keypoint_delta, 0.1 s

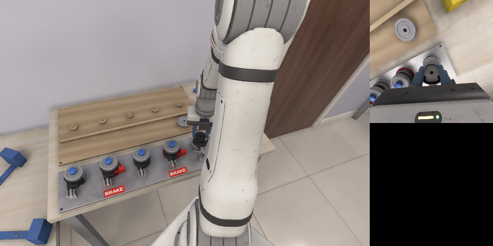R 99 640 494, 0 100 0, 100 0 -4, 36. Base. Camera 1594, 5 76 65, 100 -6 0

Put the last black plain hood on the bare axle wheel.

R500506500511500500489500500 B500500500
